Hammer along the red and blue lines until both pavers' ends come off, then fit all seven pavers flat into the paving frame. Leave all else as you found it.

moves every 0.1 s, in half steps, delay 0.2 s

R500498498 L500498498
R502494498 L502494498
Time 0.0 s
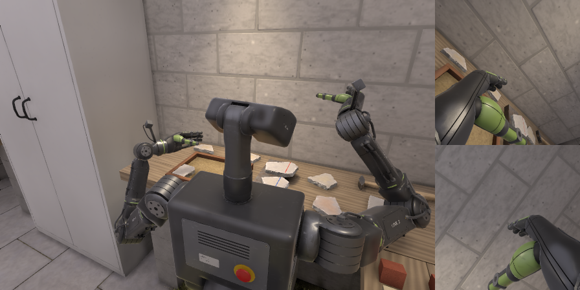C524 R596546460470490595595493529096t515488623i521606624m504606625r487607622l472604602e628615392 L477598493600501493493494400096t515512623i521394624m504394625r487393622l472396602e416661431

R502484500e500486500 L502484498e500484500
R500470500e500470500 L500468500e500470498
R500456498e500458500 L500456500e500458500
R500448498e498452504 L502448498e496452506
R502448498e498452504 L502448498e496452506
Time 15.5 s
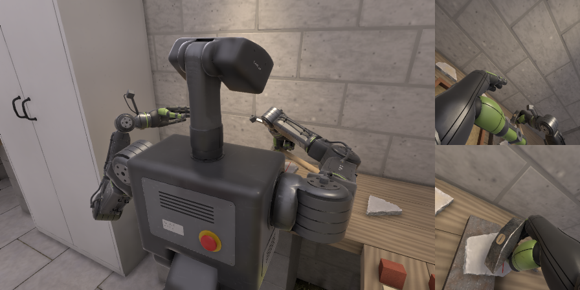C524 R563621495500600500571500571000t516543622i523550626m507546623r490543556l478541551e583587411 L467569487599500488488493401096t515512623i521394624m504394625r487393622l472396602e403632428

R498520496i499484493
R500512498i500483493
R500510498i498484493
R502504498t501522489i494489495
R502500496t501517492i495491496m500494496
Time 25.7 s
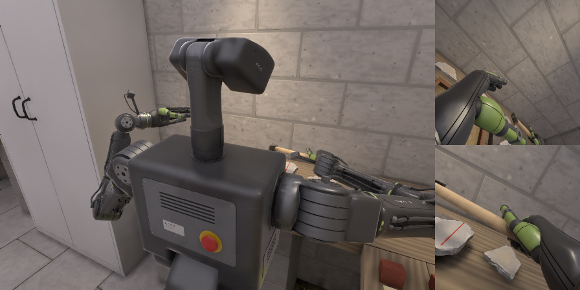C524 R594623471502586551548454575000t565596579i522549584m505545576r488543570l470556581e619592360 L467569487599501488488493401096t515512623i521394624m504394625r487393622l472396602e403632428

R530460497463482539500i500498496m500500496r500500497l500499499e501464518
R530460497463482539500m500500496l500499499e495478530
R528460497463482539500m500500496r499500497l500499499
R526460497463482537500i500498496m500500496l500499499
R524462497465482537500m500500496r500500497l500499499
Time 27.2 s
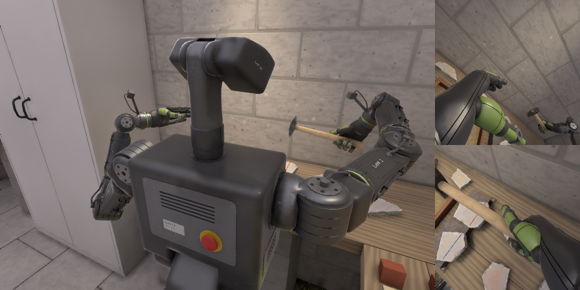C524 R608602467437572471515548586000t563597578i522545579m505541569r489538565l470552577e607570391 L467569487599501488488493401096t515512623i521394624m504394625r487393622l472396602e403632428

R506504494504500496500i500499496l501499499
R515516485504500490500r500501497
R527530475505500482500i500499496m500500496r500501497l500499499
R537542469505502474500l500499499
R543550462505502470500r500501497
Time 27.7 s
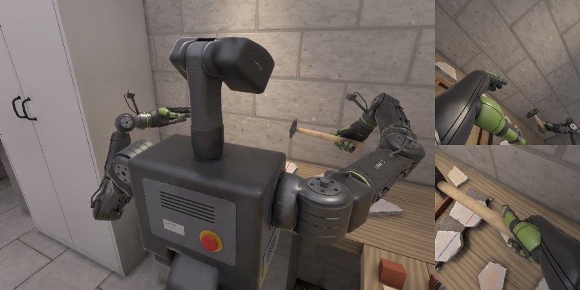C524 R609604466440575472517547587000t563597578i522544578m506540567r489537563l471551575e608571389 L467569487599501488488493401096t515512623i521394624m504394625r487393622l472396602e403632428

R543554462505502470500i500499496l500499499
R531556473505500476500m500500496r499501497l500499499e520516457
R517554483505500486500r499501497e513516474
R508554492i500499496l500499499e507518486
R500556496502500500500r500501497l500499499e502524496
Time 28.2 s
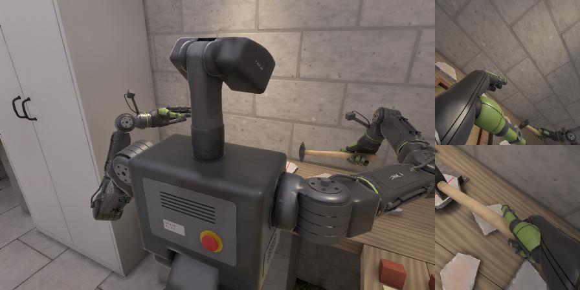C524 R621619458462589474530538588000t563597578i522543577m506539566r489536562l471549574e616576375 L467569487599501488488494401096t515512623i521394624m504394625r487393622l472396602e403631427

R494546500r500501497
R490532502i500499496m499500496l500499499
R488518504r499501497l500499499
R484504507
R482496509i500499496r499501497l500499499
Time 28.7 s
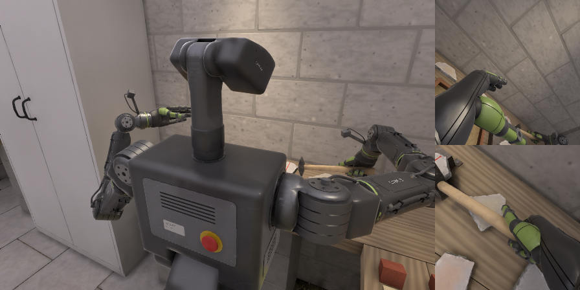C524 R621633458466590475531536588000t563597578i522542576m506538565r489536560l471548573e616581374 L467569487599501488488494401096t515512623i521394624m504394625r487393622l472396602e403632428

R484496507m500501496r500501497l500499499
R490496502
Rr500501497l500499499
R504486496i500499496m500501496r500502496
R512474494l500499499
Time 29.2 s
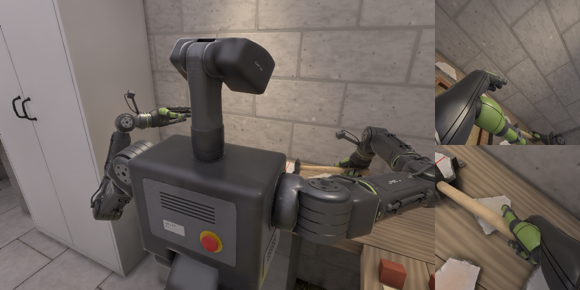C524 R618634460466590475532536588000t563597578i522541575m505538564r489535559l471546572e616582375 L467569487599501488488494401096t515512623i521394624m504394625r487393622l472396602e403632428

R514456492r499502496
R506442494l501499499
R496430494506500506500m500501496
R484426495508500510500i500499496r500502496l500499499
R460426491517500517500l500499498
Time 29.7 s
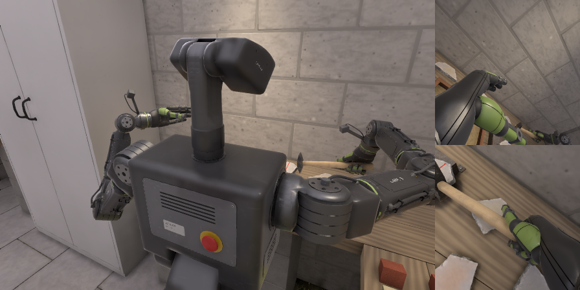C524 R619626459466590475531536588000t563597578i522541574m506537563r489534558l471545571e616579374 L467569487599501488488493401096t515512623i521394624m504394625r487393622l472396602e403632428

R438430488523500527500
R431436486525500529500e516496453
R438442488525500527500m499501496r499502497e513496460
R452454490519500521500e509502470
R468468493513500516500e503506482 Le502498498
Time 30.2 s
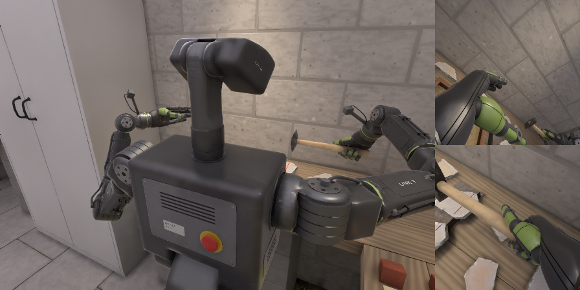C524 R607608457452587487526528592000t563597578i522540573m506537562r489534557l471544570e619576365 L467569487599501488488494401096t515512623i521394624m504394625r487393622l472396602e403632428

R482486497508500510500i500499496
Rr499502497
hold
hold
R500488500506502504500m500501496r500502497
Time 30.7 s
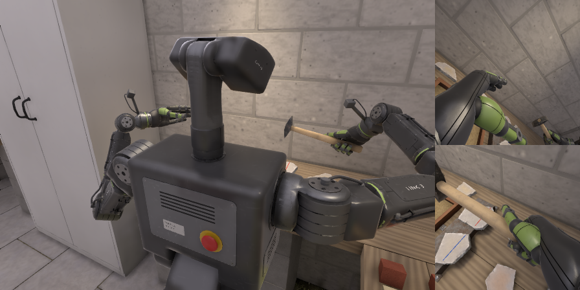C524 R599601456443582496524521595000t563597578i522540573m505536561r489534557l471544570e621576361 L467569487599501488488493401096t515512623i521394624m504394625r487393622l472396602e403632428

R498478502512504506500
R496468504522506505500
R496464506528506507500r499502496
R496460506530508507500
R496462506528508507500
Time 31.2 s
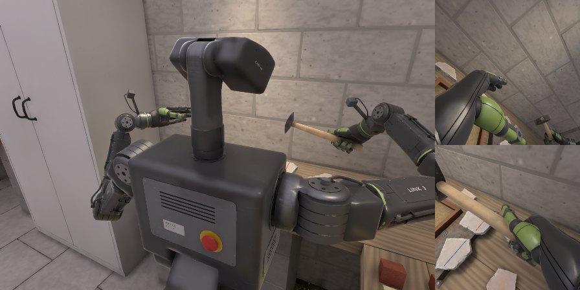C524 R599598457442581503526514596000t564597578i522539573m506536561r489533556l471544570e621577358 L467569487599501488488493401096t515512623i521394624m504394625r487393622l472396602e403632428

R498468504522506505500i500500496
R500490502512502502500
R508570502489498482500
R516662501465496459500
R524750499442494436500i500500496m500501496e485530573
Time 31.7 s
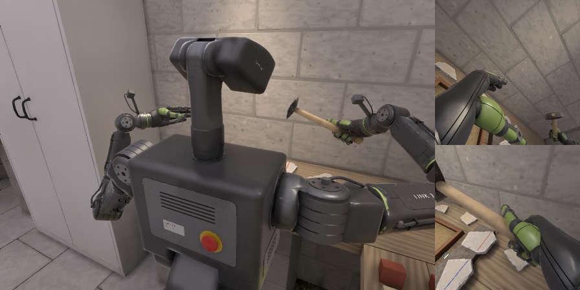C524 R598591460441577522530496595000t564597578i522539572m506536561r489533556l471544570e622578352 L467569487599501488488494401096t515512623i521394624m504394625r487393622l472396602e403632428

R526758499442494432500e477534587
R504552498490498486500
R482324495540504543500i500500496m500502496
R480244513562512556500i500500496l500499497e516462441
R485292533556512542500r500501497e505472482
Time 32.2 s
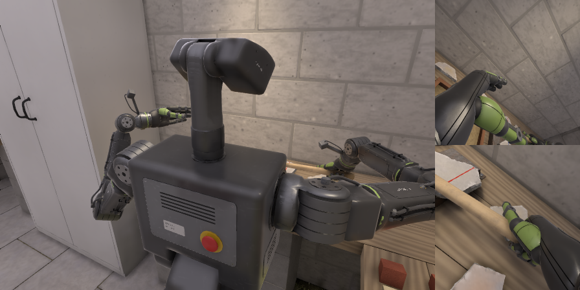C524 R604634460471595493529516594000t565598575i522537569m506535559r488534555l471545571e619584363 L467569488599501488488493401096t515512623i521394624m504394625r487393622l472396602e403632428

R505460528516506503500e498496512
R520622511477500465500e493514534
R534750497446496436500r499502497e484536561
R536756493443494430500e475542581
R508554494489498484500i500500496e497506514
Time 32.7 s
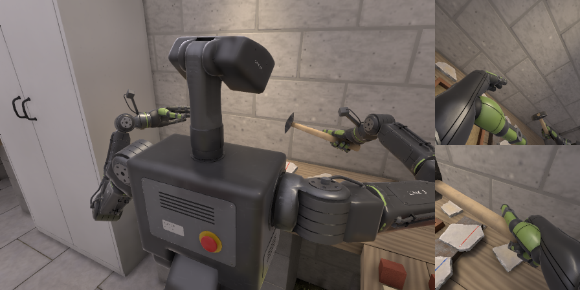C524 R602609466458589517534498594000t565597578i522537569m506535558r489533553l471544569e621580359 L467569487599501488488493401096t515512623i521394624m504394625r487393622l472396602e403631427

R476328495538504545500i500500496l500499496
R473252519556510556500
R481292541554512544500r500501497
R503462528516506505500
R524622507477500465500e493512526
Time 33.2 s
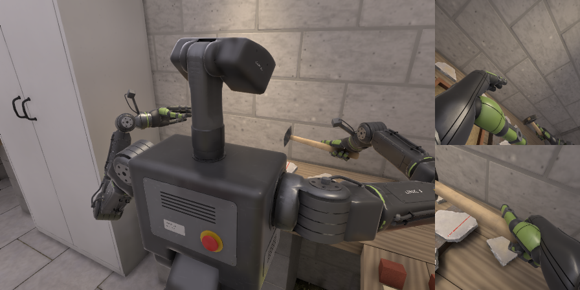C524 R603607468457588521536495593000t565596578i522536567m506535557r488533552l471543569e621580359 L467568487599501488488494401096t515512623i521394624m504394625r487393622l472396602e403632428

R540748491450496432500e486530547
R541754484447494426500e476540565
R508552490489498484500
R474346493529502541500i500500496l500499495
R474336499529504539500i500500496
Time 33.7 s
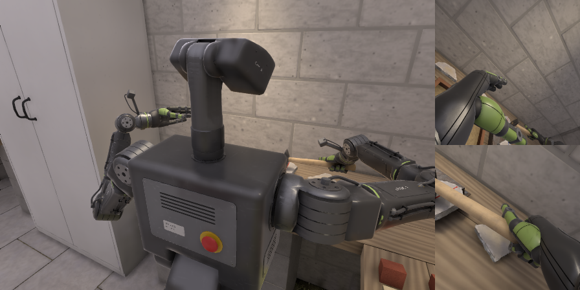C524 R610636471487599507536499593000t566599573i522534565m505535557r488533554l471544572e618585369 L467569487599501488488493401096t515512623i521394624m504394625r487393622l472396602e403632428

R486414501515500517500
hold
hold
hold
hold
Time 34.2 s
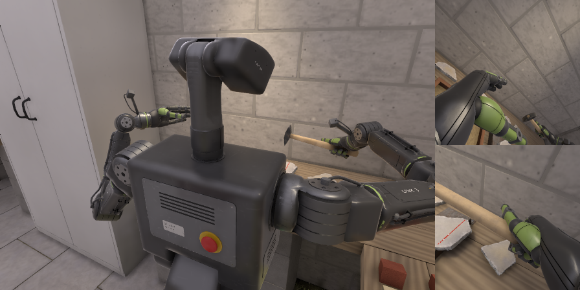C524 R605614471466592521538492592000t565597577i522534566m506535556r489533552l472543569e620582362 L467569487599501488488494401096t515512623i521394624m504394625r487393622l472396602e403632428

R500492494
R500492494
R500494496
hold
hold
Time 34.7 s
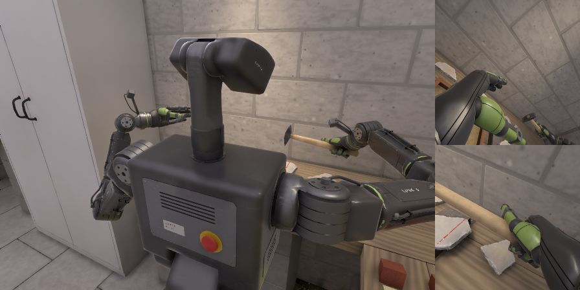C524 R606613471467592521538492592000t565597577i522534566m506535556r489533552l472543569e620581362 L467569487599501488488494401096t515512623i521394624m504394625r487393622l472396602e403632428

R498486502504500506500
R496472508508502510500
R495456516514504511500
R495444522519506515500
R495440524519506517500e500488504
R495444522519506517500e500488506
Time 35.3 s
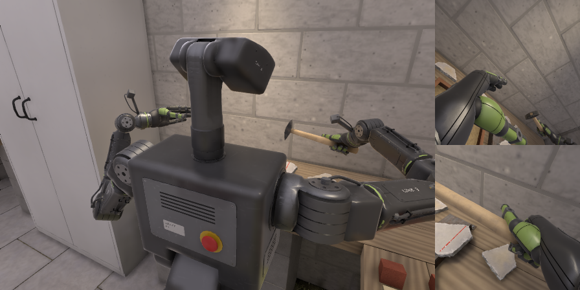C524 R605608473463589526539490591000t565597577i522534566m506535556r489533552l472543569e620581362 L467569487599501488488493401096t515512623i521394624m504394625r487393622l472396602e403632428

R495454516514504513500e498498508
R498480508508502506500
R516566495491500480500
R534658487472498453500
R551744480453494428500e483544539
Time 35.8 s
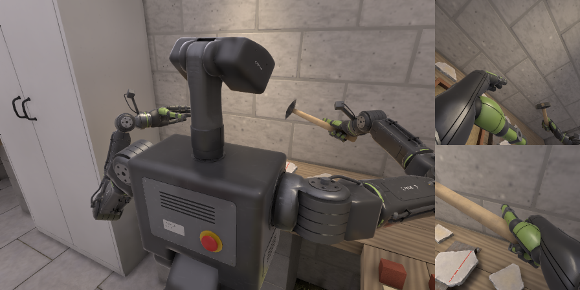C524 R603597479456581538544483588000t565597577i522534566m506535556r489533552l472543569e620579364 L467569487599501488488494401096t515512623i521394624m504394625r487393622l472396602e403631428

R553750478451494426500r500501497e474552557
R510548492492500486500e496508510
R464352499524502545500e517464465
R457270532540504559500l500499496e512454488
R468290547540502551500e500466512
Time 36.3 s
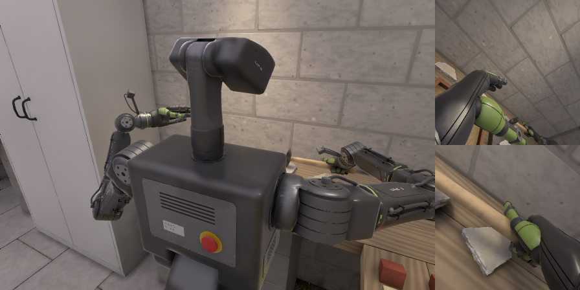C524 R613636476488598517537488592000t565599574i522534564m506535556r489533553l472543571e617587368 L467569487599501488488494401096t515512623i521394624m504394625r487393622l472396602e403632428

R501454524510500508500e495494520
R530614497479498463500e493514518
R555744478453496430500l500500498e483542533
R557752476453494424500e472558551
R510546492491498484500e494514510
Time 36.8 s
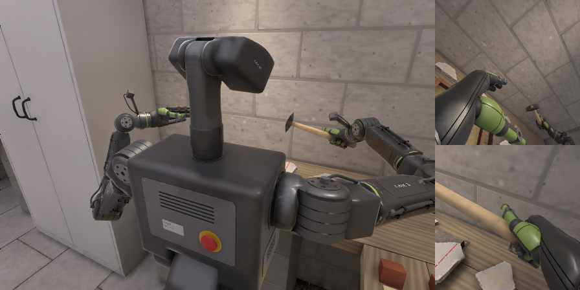C524 R609613483471591530541483590000t565597577i522534565m506535556r489533552l472542569e618582369 L467569487599501488488494401096t515512623i521394624m504394625r487393622l472396602e403632428

R464352501524502543500e517468471
R455270534540506561500e513450484
R466290547540504553500e500464512
R501454522510500510500e495492518
R532616495479496463500
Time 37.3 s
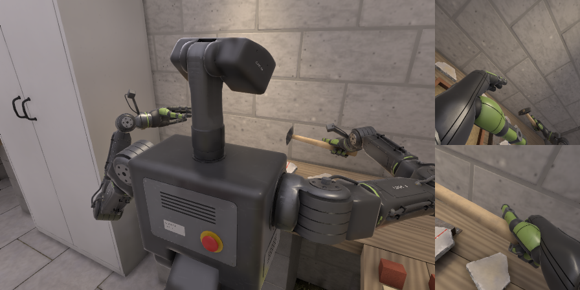C524 R610612485468589533542482589000t564597577i522534565m506535556r489533552l472542569e617582370 L467569487599501488488493401096t515512623i521394624m504394625r487393622l472396602e403632428

R557742478455494428500
R559752474453494422500e470558547
R512548490491500484500e496508508
R466366497521502539500e521464471
R466352509521504535500e515462481
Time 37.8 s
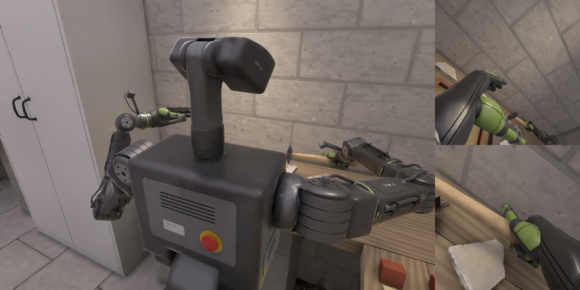C524 R619638486495598520535483592000t564600573i522534564m506535557r489533555l472543573e613588378 L467569487599501488488493401096t515512623i521394624m504394625r487393622l472396602e403631428

R478416507510500514500
R494484496500500502500
hold
hold
R498482498502500506500
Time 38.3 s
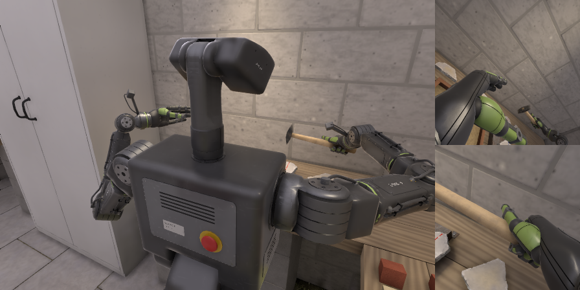C524 R613617487475592530540481590000t564597577i522534565m506535556r489533552l472542569e616583373 L467569487599501488488493401096t515512623i521394624m504394625r487393622l472396602e403632428

R494466498504500512500
R488446500509502520500
R486436501511502526500
R486430501509502528500
R486434499509502526500
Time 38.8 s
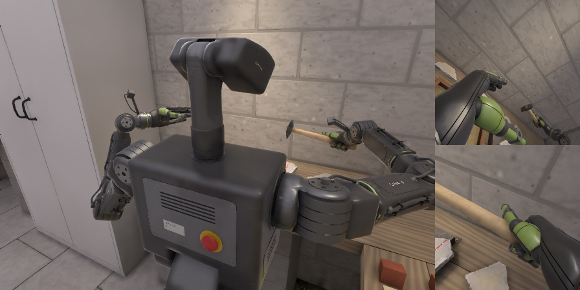C524 R611611487469590532541482589000t564597577i521534565m506535556r489533552l472542569e616582373 L467569487599501488488493401096t515512623i521394624m504394625r487393622l472396602e403632428

R486448501509502522500
R494478498502502510500
R516560493487498484500
R536654487470496455500e493518514
R553746480455494428500e479542539
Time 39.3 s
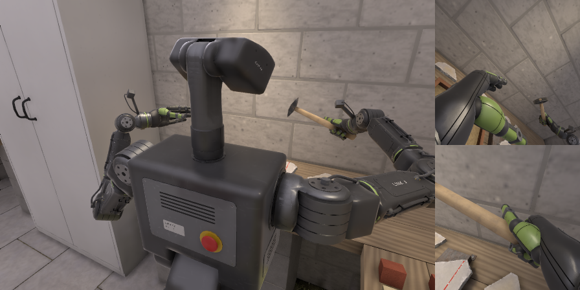C524 R608598488455581538546485588000t564597577i521534565m506535556r489533552l472542569e617580373 L467569487599501488488494401096t515512623i521394624m504394625r487393622l472396602e403632428

R555750478453492424500e466556553
R510548492492498486500e494510510
R460354493524502545500e525464463
R438272494536506561500
R431288480536504553500
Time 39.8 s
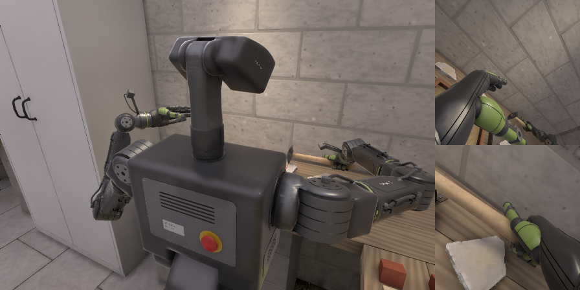C524 R618637484486598517538489592000t565599574i522534564m506535557r489533554l472543571e614587377 L467569487599501488488494401096t515512623i521394624m504394625r487393622l472396602e403631428

R473450467506500510500
R519610475477496465500
R553742480453494430500e481542541
R557754482453492424500e472548555
R510548494491498484500e496504510
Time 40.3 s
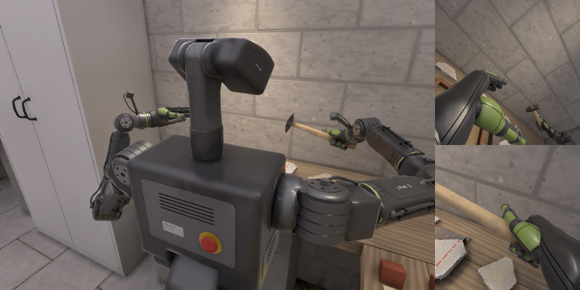C524 R609614480468591528542487590000t565597577i522534565m506535556r489533552l472542569e618583369 L467569486599501488488494401096t515512623i521394624m504394625r487393622l472396602e403632428

R460352493522502543500
R440270500536506561500
R440286492536504555500
R479452479506500510500e507486480
R521610479479496463500e498508504
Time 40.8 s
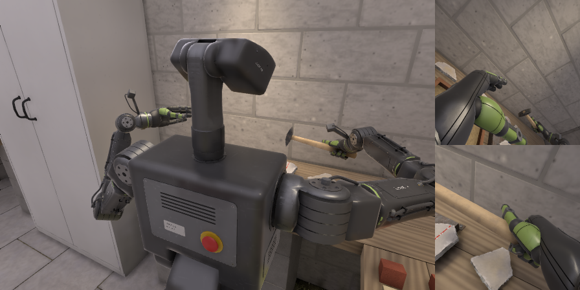C524 R608613480465589530543486589000t564597577i522534565m506535557r489533552l472542569e619582367 L467569487599501488488493401096t515512623i521394624m504394625r487393622l472396602e403632428

R553742480453494430500e483540539
R557754480451494424500e474556553
R510548494491498484500e494514512
R462352495524502545500e517468465
R442270504536508561500e519450459
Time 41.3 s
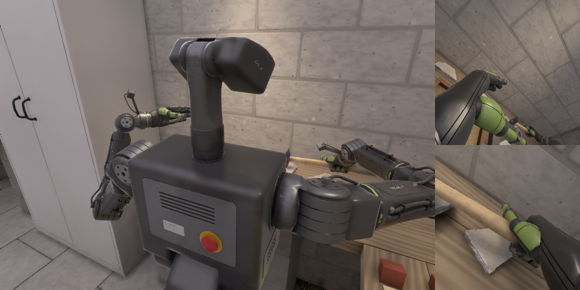C524 R614638477492599515538489592000t565600573i522534564m506535557r489533555l472543573e617587371 L467569487599501488488494401096t515512623i521394624m504394625r487393622l472396602e403632428

R442288496536504553500e515458463
R481452483506500510500
R523610481479496465500
R551740480453494430500
R555750480451494424500e474554559
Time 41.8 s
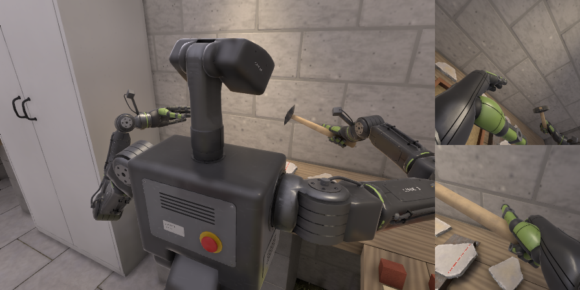C524 R603604475460585535544485588000t565597577i522534565m506535556r489533552l472542569e620580361 L467569487599500488488494401096t515512623i521394624m504394625r487393622l472396602e403632428

R510546494491498484500e496504510
R462352493524502545500e517462463
R440270498538506561500e518452453
R438284490538504553500e513460462
R477450477506500510500e505488480
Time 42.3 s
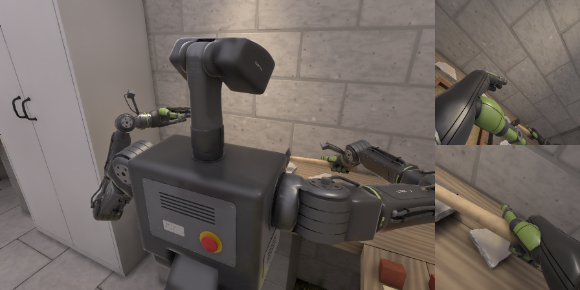C524 R609627473476595522540489591000t564597577i522534565m506535557r489533552l472542569e619584363 L467569487599501488488493401096t515512623i521394624m504394625r487393622l472396602e403632428

R521610479477496465500e496516510
R553740480454494432500e487544538
R555748480453494426500e478556557
R510550492491500484500e496512510
R462350493524502543500e515464459
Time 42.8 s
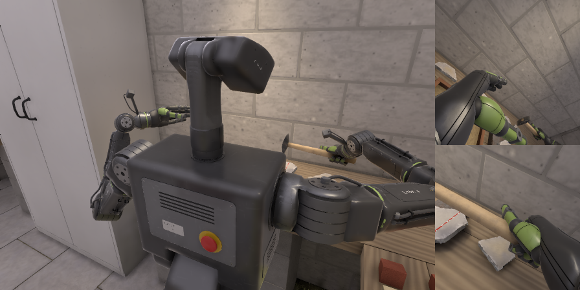C524 R607629469482597519539489592000t565597577i522534565m506535556r489533552l472542569e620584362 L467569487599501488488494401096t515512623i521394624m504394625r487393622l472396602e403632428

R438268494538506561500e516450449
R431286480536504553500
R471452467506500510500
R519610475477496465500
R553740478454494432500e489542540
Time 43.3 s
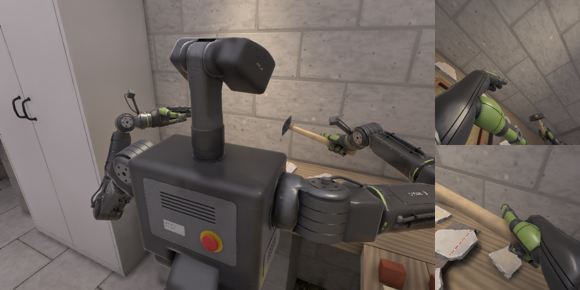C524 R599604468459584535544485588000t565597577i522534565m506535557r489533552l472542569e622580354 L467569487599501488488494401096t515512623i521394624m504394625r487393622l472396602e403632428

R555750480451494426500e482554557
R510548494491498484500e496510512
R466362495522502541500e511464466
R466348507521504535500
R480416505510500514500
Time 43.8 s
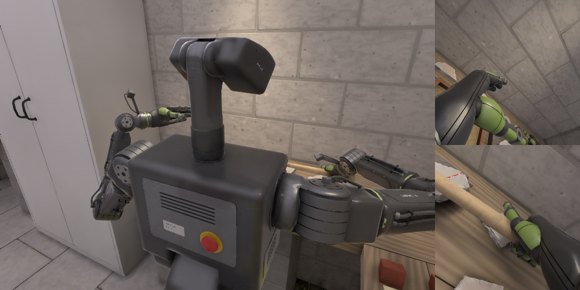C524 R607637463486598517537490592000t565599574i522534564m506535557r489533554l472543571e620586357 L467569487599501488488494401096t515512623i521394624m504394625r487393622l472396602e403632428

R496486498
hold
hold
hold
R496482498504500506500
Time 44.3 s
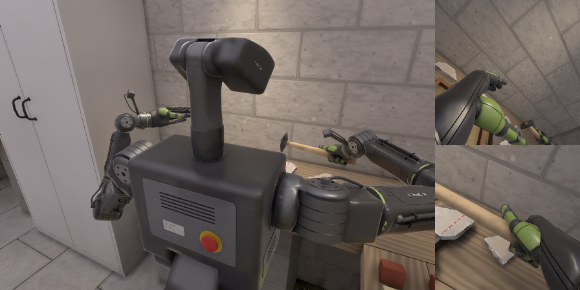C524 R602618465472593525540487591000t565597577i522534565m506535557r489533552l472542569e621581354 L467569487599501488488493401096t515512623i521394624m504394625r487393622l472396602e403632428

R492466502508500512500
R488446504513500518500
R486434507515500521500
R486430507515500523500
R486434507515500523500
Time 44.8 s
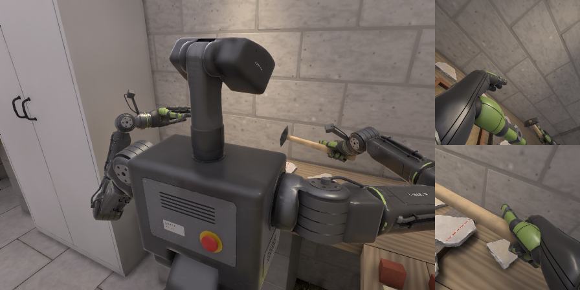C524 R600612465467590529541486590000t565597577i522534565m506535557r489533552l472542569e622581354 L467569487599501488488494401096t515512623i521394624m504394625r487393622l472396602e403632428

R488448504513500520500
R496476500
R516560493489498484500
R538654487470496453500e497516516
R553744478453494428500e489538540
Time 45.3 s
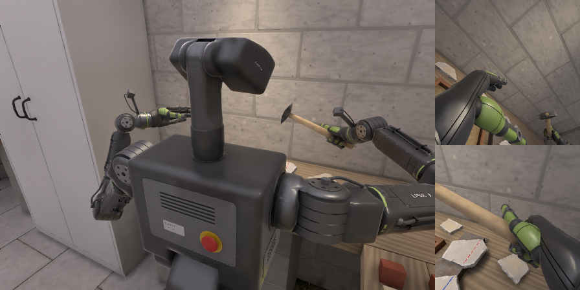C524 R596598467454580538543483589000t565597577i522534565m506535557r489533552l472542569e622580353 L467569487599501488488494401096t515512623i521394624m504394625r487393622l472396602e403632428

R555750476453492424500e482556555
R510550492491498484500e496514510
R464352501524504545500e511466466
R453270534538508561500e507456486
R464292547536504553500e502464508
